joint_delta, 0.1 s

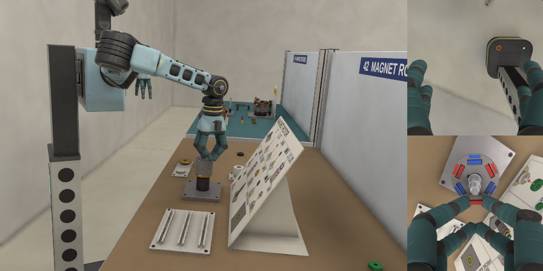R joints 53 117 -67 120 99 -72 6, 290 -493 992, 0 1 -100, 100 -2 0, 10, tips 19 -12 130, 19 14 131, -19 6 128, -19 -5 128. L joints 93 99 -79 136 -80 100 -52, 310 350 1076, 0 0 -100, 0 -100 0, 112, tips 19 66 131, 19 -66 131, -19 -66 131, -19 66 131. Torso joints 744. Base. Camera -195 -1451 1314, 42 88 -23, 91 -42 5

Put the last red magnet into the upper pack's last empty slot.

R498498496501496506502490t500513494i500478489m500487494r500512494 B500500500
